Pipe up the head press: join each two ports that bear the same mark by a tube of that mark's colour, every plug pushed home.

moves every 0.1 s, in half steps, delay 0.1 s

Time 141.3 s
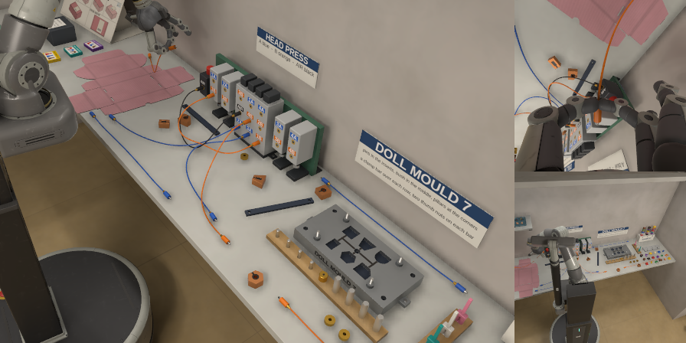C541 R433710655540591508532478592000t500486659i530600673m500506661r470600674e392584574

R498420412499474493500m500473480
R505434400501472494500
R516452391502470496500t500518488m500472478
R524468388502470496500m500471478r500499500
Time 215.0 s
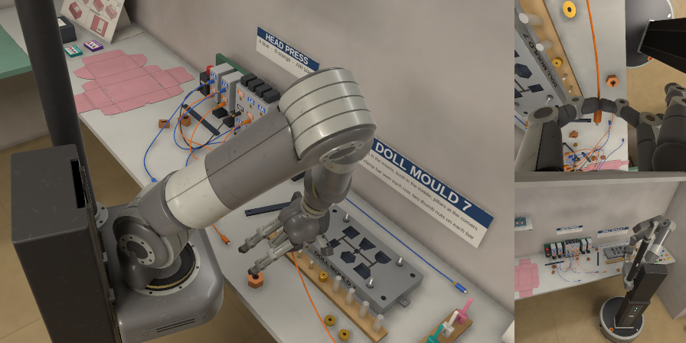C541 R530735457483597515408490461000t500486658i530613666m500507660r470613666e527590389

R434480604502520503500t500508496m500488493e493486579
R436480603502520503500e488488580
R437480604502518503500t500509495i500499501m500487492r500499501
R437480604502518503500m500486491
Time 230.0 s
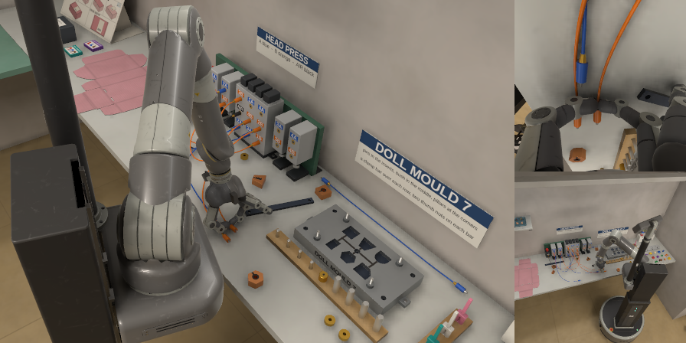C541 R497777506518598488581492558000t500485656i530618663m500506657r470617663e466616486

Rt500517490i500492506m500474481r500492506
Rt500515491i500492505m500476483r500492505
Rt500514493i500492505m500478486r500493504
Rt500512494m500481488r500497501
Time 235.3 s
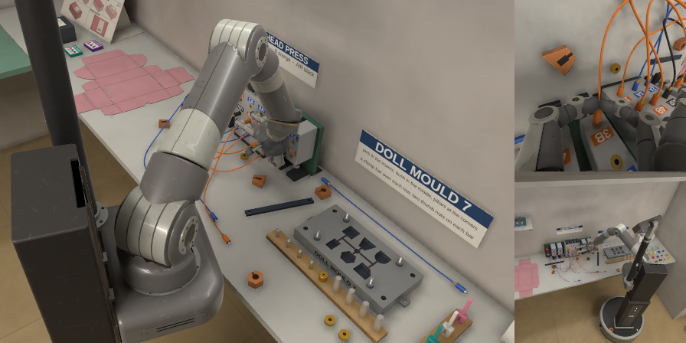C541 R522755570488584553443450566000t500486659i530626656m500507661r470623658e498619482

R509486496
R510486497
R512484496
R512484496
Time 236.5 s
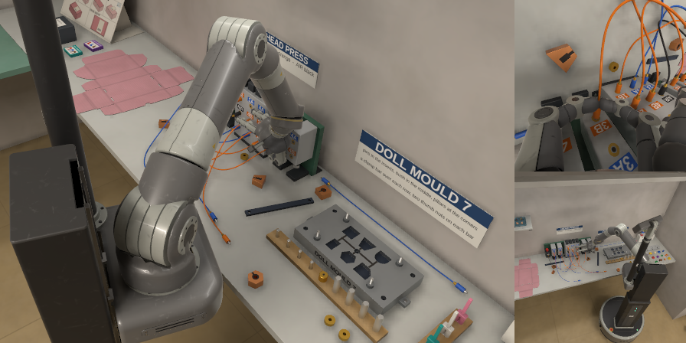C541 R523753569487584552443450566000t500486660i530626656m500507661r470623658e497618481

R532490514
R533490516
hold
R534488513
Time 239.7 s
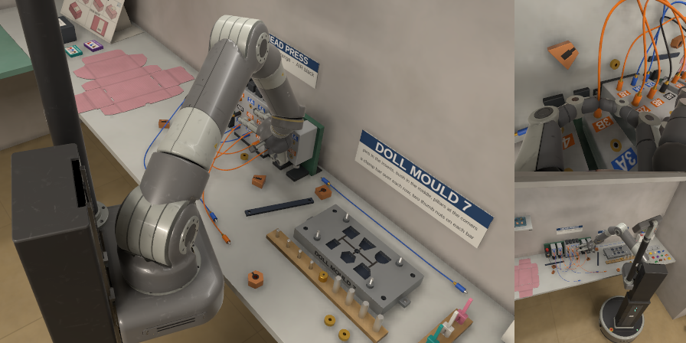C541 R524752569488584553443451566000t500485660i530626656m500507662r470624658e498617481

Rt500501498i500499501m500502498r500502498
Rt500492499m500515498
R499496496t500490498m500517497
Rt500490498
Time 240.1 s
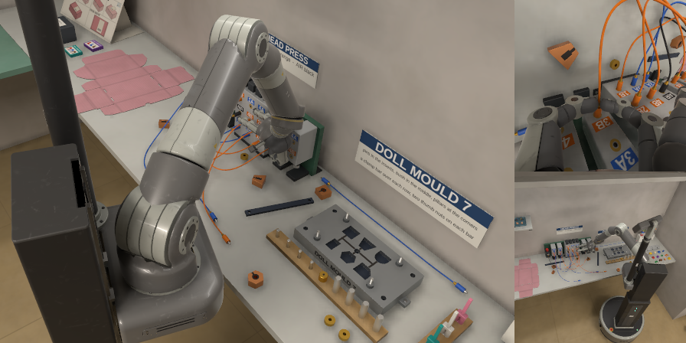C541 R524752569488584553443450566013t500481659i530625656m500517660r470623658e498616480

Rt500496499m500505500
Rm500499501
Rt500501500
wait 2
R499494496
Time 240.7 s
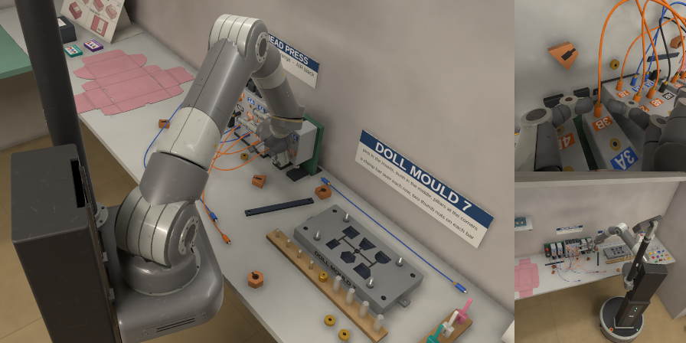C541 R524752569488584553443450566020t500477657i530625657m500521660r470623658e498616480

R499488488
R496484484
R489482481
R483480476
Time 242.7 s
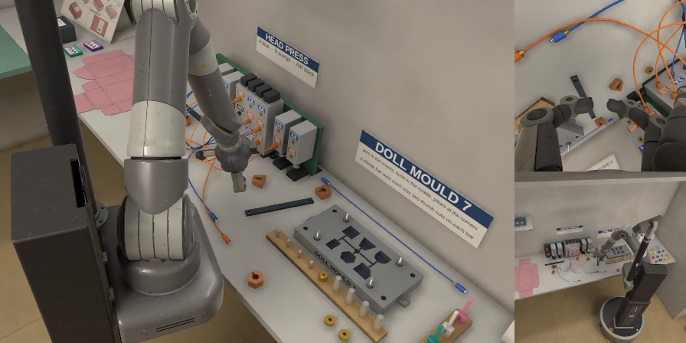C541 R503745524523593529502470595020t500477657i530625657m500521660r470623658e461593468

R484508450487536502500
R484508447488536504500
R483508448489536505500
R482512451489534505500
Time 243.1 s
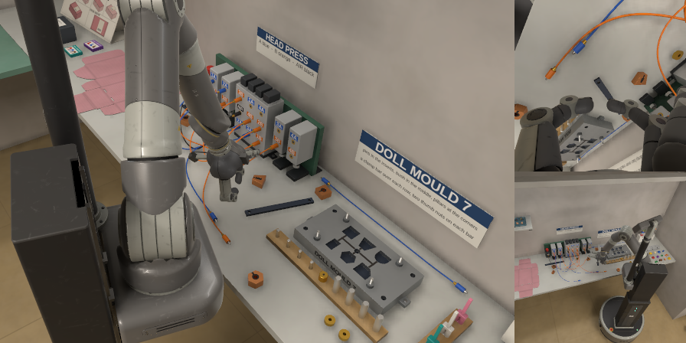C541 R499747513527595514529478593020t500477657i530625657m500521660r470623658e459592467

R484514450489534505500
R485518452491532504500
R485520454492530506500e511508509
R486522460493524505500e515508511
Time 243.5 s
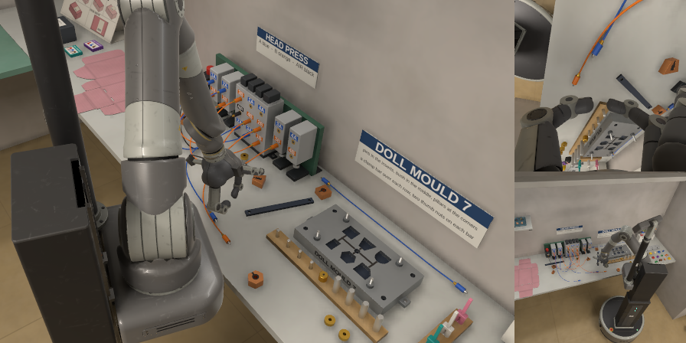C541 R496751502526597500552486584020t500477657i530625657m500521660r470623658e459593468

R491522470495520503500e511510512
R491522474495516503500
R492520479497512502500
R495514486
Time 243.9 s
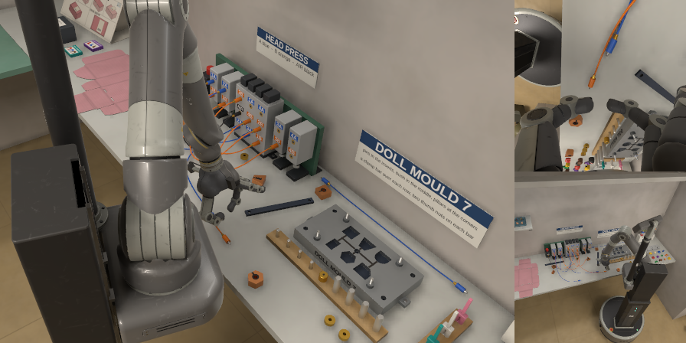C541 R493756495523597493564490576020t500477657i530625657m500521660r470623658e461596471

hold
hold
hold
R500510500500516503500
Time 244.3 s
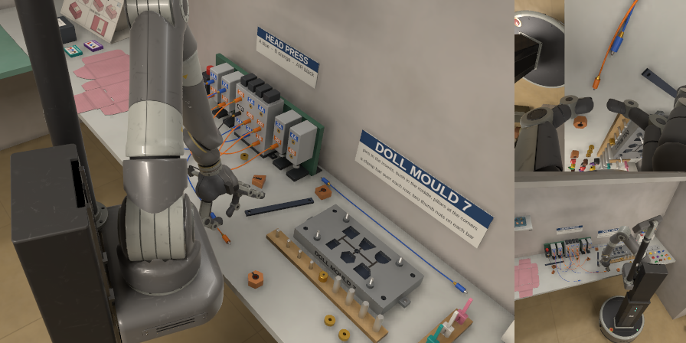C541 R493757494522597493565491575020t500477657i530625657m500521660r470623658e460596471

R498520501500534503500
R500530503498546501500
R500536503500548500500
R498548504501538502500
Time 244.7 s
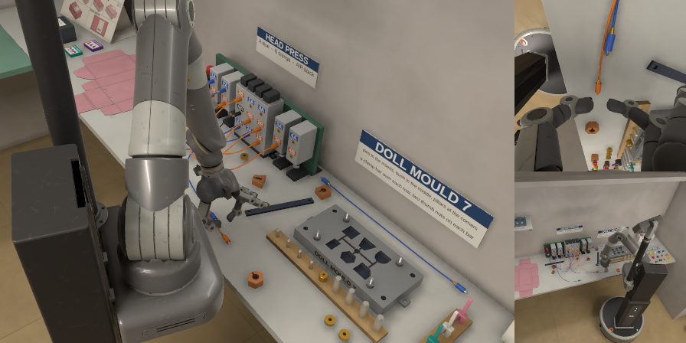C541 R492763494518597486586492551020t500477657i530625657m500521660r470623658e463602477

R497558507501524502500
R497556507500512500500
R498546504
R498528501
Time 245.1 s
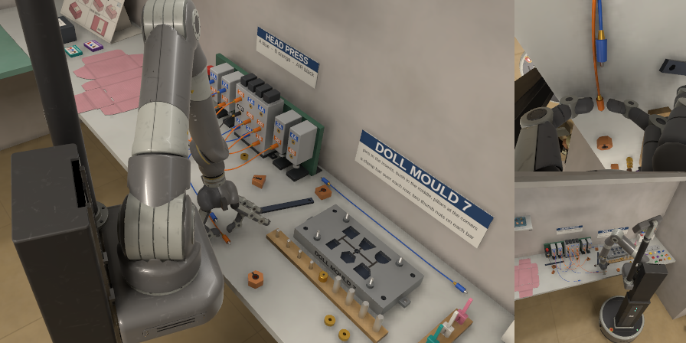C541 R492775495516597484591492540020t500477657i530625657m500521660r470623658e464612484

R500514497
hold
Rt500500501
Rt500500502
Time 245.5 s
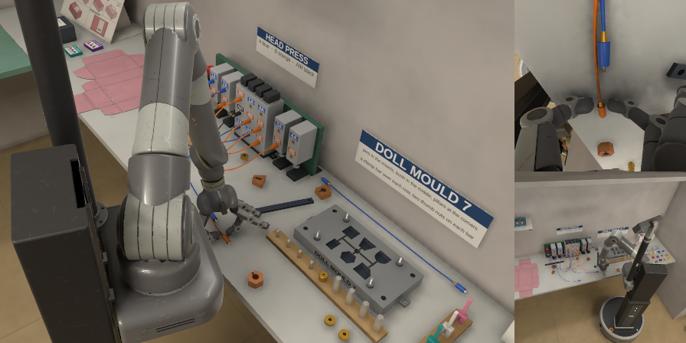C541 R492776495515597484591492541019t500478656i530625657m500521660r470623658e464614485

hold
Rt500502502m500496500r500501499
Rt500504501m500495500
hold
R503504500t500503501m500495500r500502498
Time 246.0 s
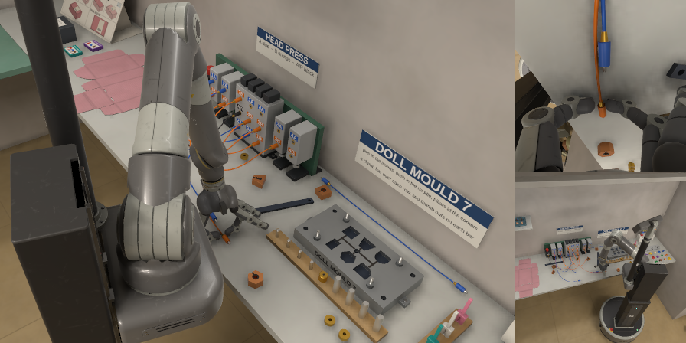C541 R492776495515598484591492541012t500481657i530625657m500517660r470622659e465614485

Rt500503501m500495500
Rm500495500
Rt500503501m500495500
Rt500498501m500499500
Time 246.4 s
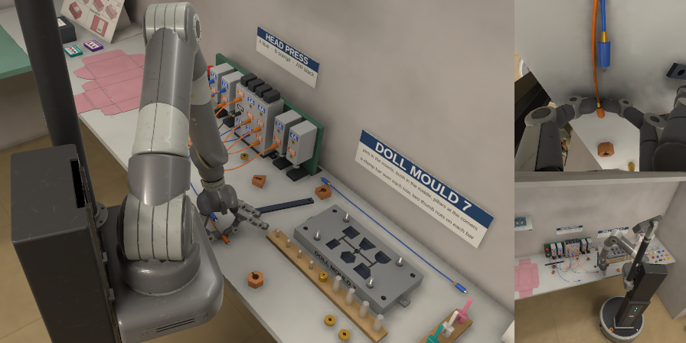C541 R492776495515598484591492541006t500483657i530625657m500512660r470622660e465614485

Rt500506497i500496503m500488493r500501499
Rt500514491i500493506m500476483r500498502
Rt500520487i500493506m500469475r500494505
Rt500521487i500492506m500471477r500492506
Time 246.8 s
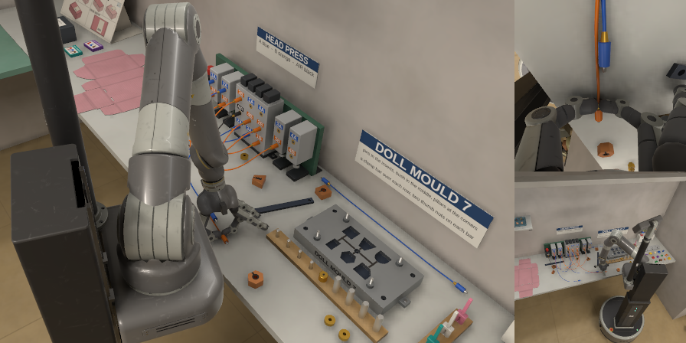C541 R492777495515598484591492541000t500485656i530620661m500507657r470619662e465614485

Rt500519489i500492506m500473480r500491507
Rt500516491i500492506m500476484r500493505
Rt500514492i500492505m500477485r500494504
Rt500512493i500492505m500479487r500498501
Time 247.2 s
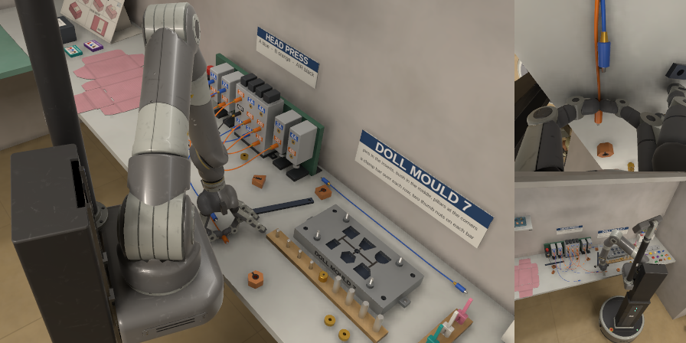C541 R492776495516597484591492541000t500487656i530614665m500507659r470610669e464614485

Rt500511494i500492505m500482489
Rt500509496i500492505m500485492r500500499
R499500498498498501500t500507497i500494504m500489494r500500499
R498484497498494501500t500505498i500497502m500492496
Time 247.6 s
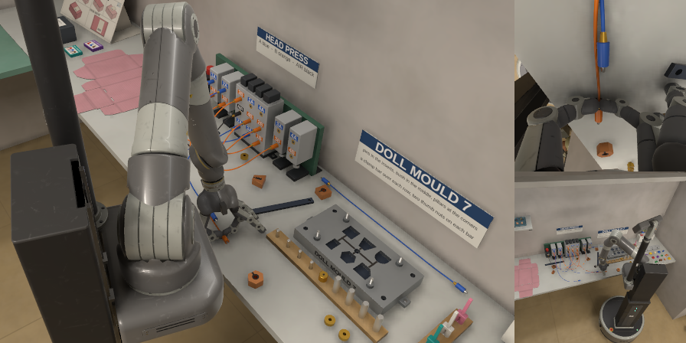C541 R492776495517597485591491541000t500486657i530611667m500508660r470608669e463614485

R499466496498490501500t500503499i500501500m500495498r500504498
R502448496500476500500i500505497m500495497r500506496
R505438497500460500500i500505496m500494497
R504434499499450498500t500504498i500502498m500493496
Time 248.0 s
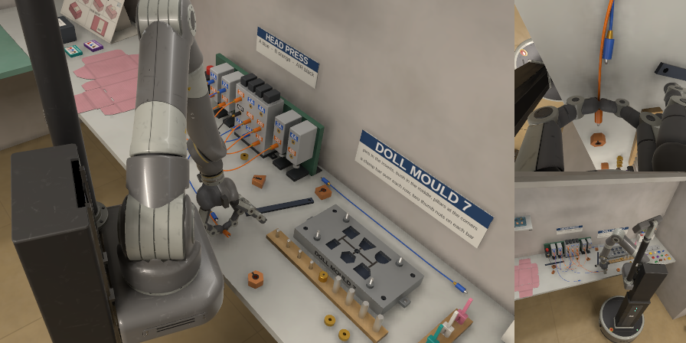C541 R492766495519598488582491557000t500486658i530613666m500507660r470613666e462604478

R508434504500444497500t500505498r500501500
R510436510502440496500t500505497m500492495
R512440513502440496500t500506497m500491495
R517448524500440497500m500490494r500500499
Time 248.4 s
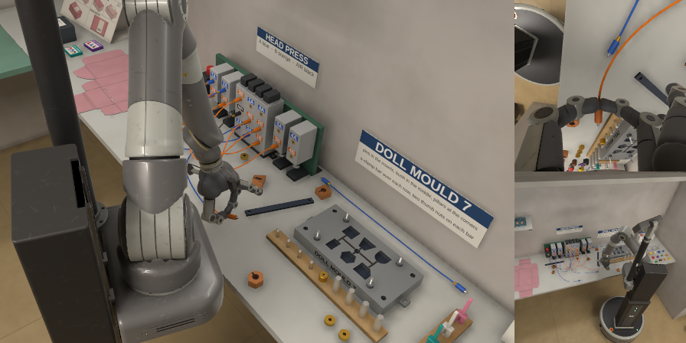C541 R495752497524597500548488587000t500487658i530614665m500507660r470615665e460592467

R525456541500440497500i500500501m500489494r500503498
R537472565503442498500t500507496i500499501m500489493r500502498
R546488585503446498500m500488493r500498501
R553502598502448499500t500508495i500499500m500487492r500499500
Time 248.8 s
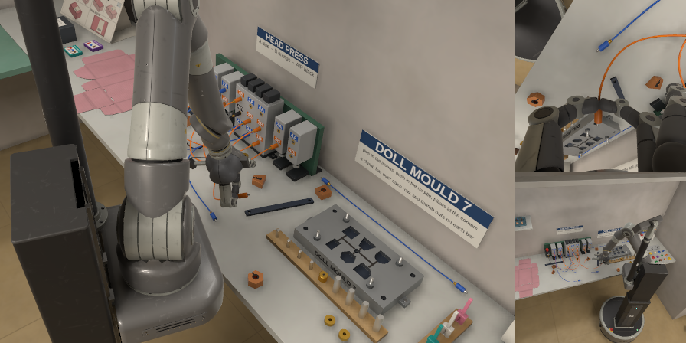C541 R502745511523597512506487599000t500487658i530613666m500507660r470614666e470589464

R555506604503450500500t500509495i500499500
R557506604506450501500i500499501m500486491
R556508602506450501500
R558520598504450499500t500510494i500498501m500484490
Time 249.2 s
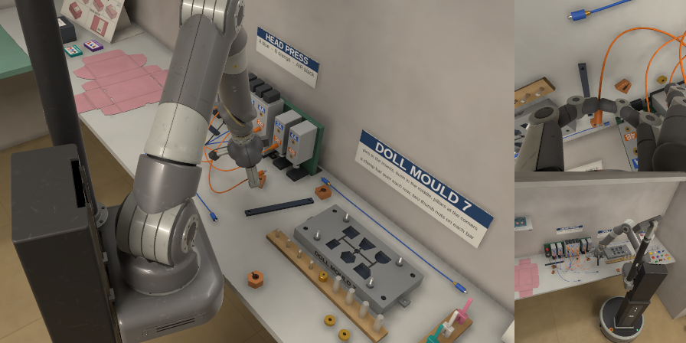C541 R514747534517596521467485593000t500487658i530612667m500507660r470611668e491597467

R562530591506452501500
R560540570506458501500t500511494i500498501m500483489r500505496
R555542549504468502500t500511493i500499501m500482488
R542530534504482502500
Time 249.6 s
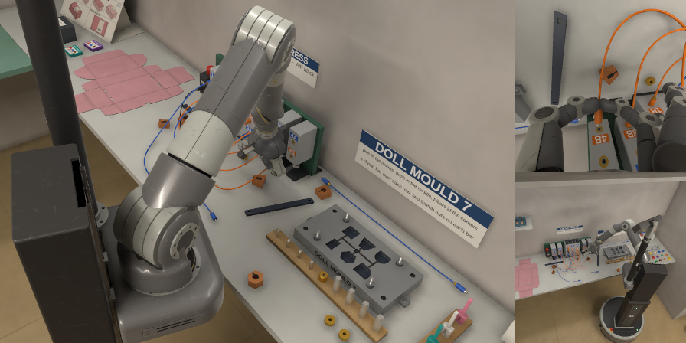C541 R527755550509596527440483578000t500487658i530610668m500507660r470611668e514612469

R530512525503494500500t500512493i500498501m500480487
R515502514t500513492i500497502m500480486r500504497
Ri500494503m500479486r500502499
Rt500511493i500492505m500482488r500499500
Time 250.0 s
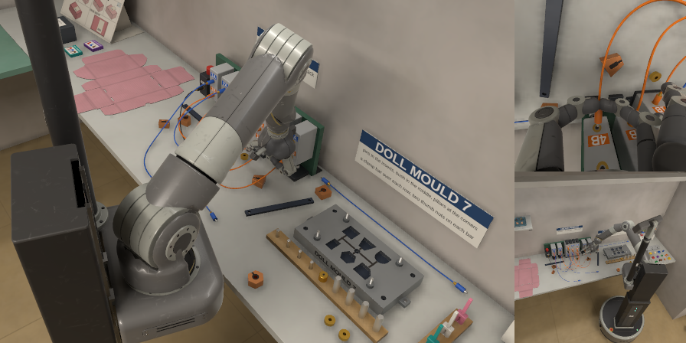C541 R531756553508596528438483576000t500487658i530607670m500507661r470611668e518616469

Ri500492505r500499501
Ri500509495r500509493
Ri500520486r500515488
Rr500512490
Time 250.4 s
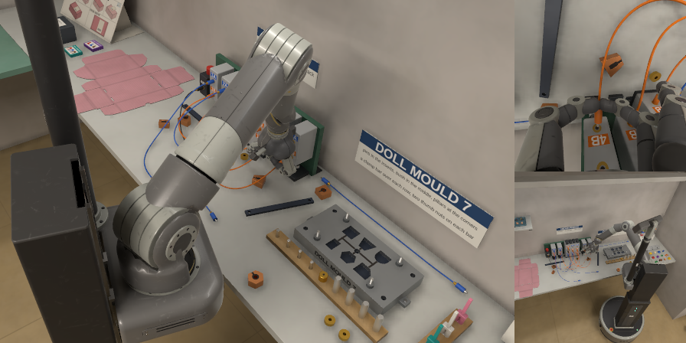C541 R531756553508596528438482576000t500487658i530610668m500507661r470617664e518616469

Ri500516487r500509492
hold
hold
hold
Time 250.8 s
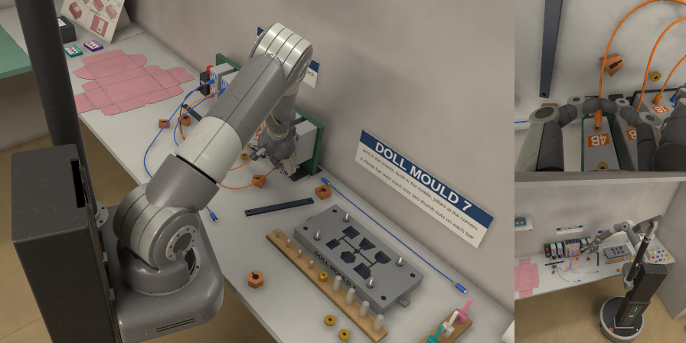C541 R531756553508596528438482576000t500487658i530626656m500507661r470626656e518616469

hold
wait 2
R509508506502496499500
R518514512502494499500
R517510510502496499500
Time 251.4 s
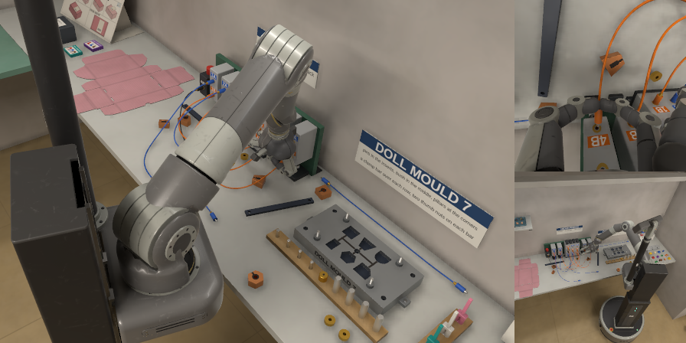C541 R533758555508595529436482575000t500487658i530626656m500507661r470626656e520618469

R510502507
R507498507
R507496507
R505492504
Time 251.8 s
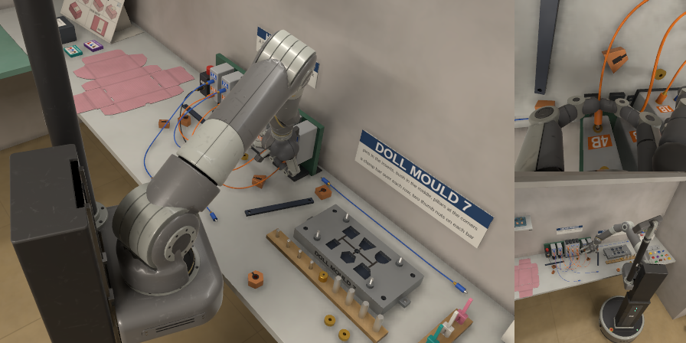C541 R534759556508595529436482574000t500487658i530626656m500507661r470626656e521620469

R504486502
R503482500
R504480499
R507480500
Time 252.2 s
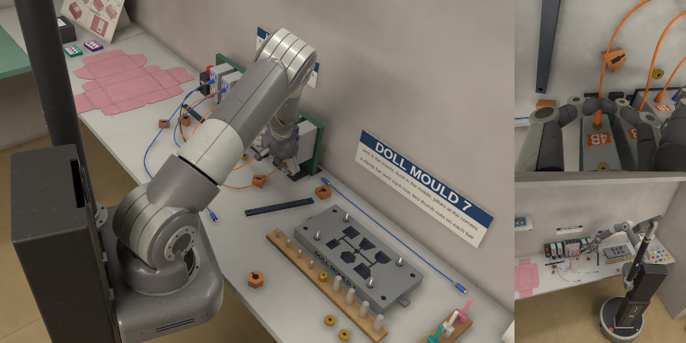C541 R533756555507595529436482574000t500487658i530626656m500507661r470626656e520618468

R508478501
R508476501
R510476503
R513482508
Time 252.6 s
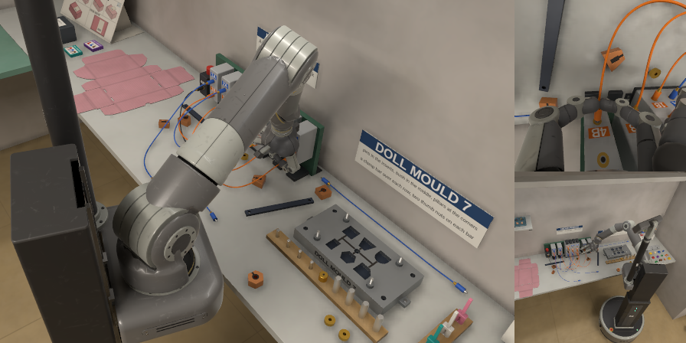C541 R533753554507595529436482574000t500487659i530626656m500508661r470626656e520616466

R517488510
R519492513
R520492515
R523490515
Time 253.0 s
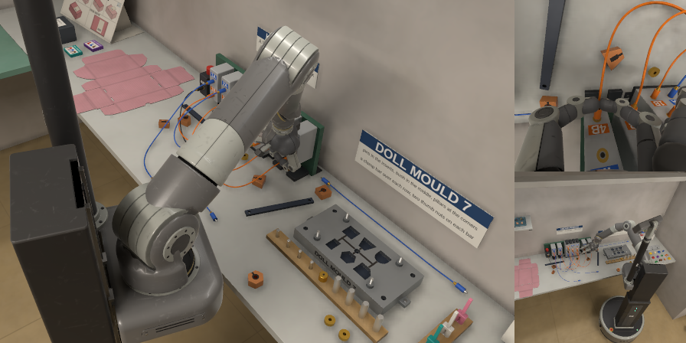C541 R534753555507596529436482574000t500487659i530626656m500508661r470626656e521617466

R526490516
R529490516
R530488518
R530488518
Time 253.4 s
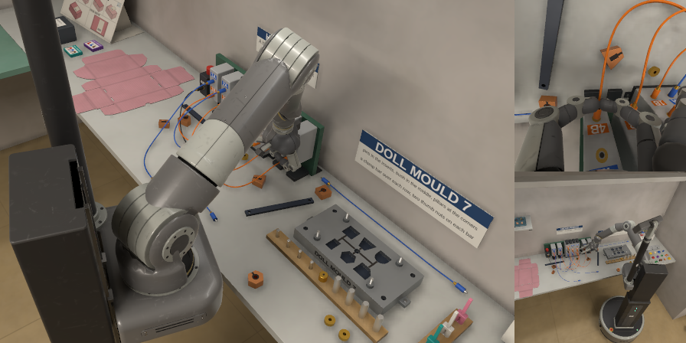C541 R535753556507596528436482575000t500487659i530626656m500508661r470626656e522617466

hold
hold
R528490515
R530490515
hold
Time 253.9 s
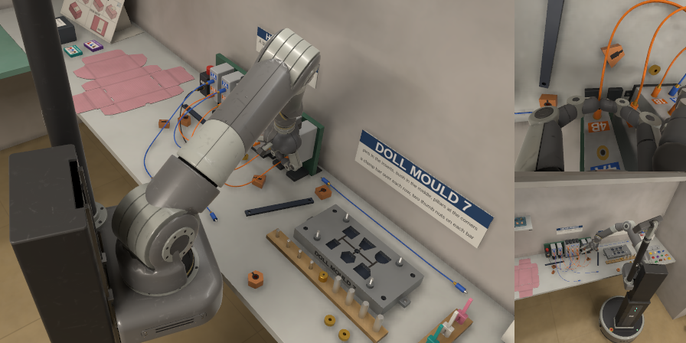C541 R535753556506596528436482574000t500487659i530626656m500508661r470626656e522618466

hold
hold
R515494507
R502496499
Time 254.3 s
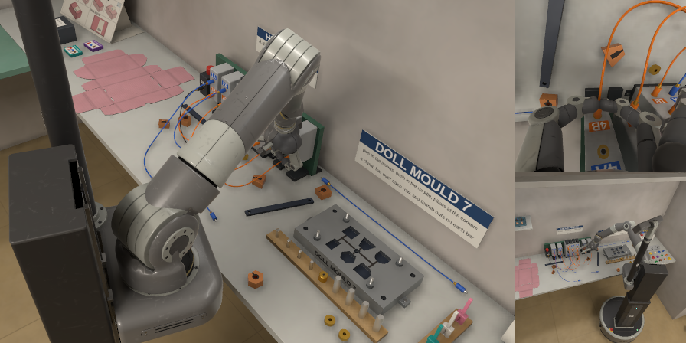C541 R535752556507596529436482574000t500486659i530626656m500508661r470626656e522617466

R498496497
hold
R500498497
hold
R499498498
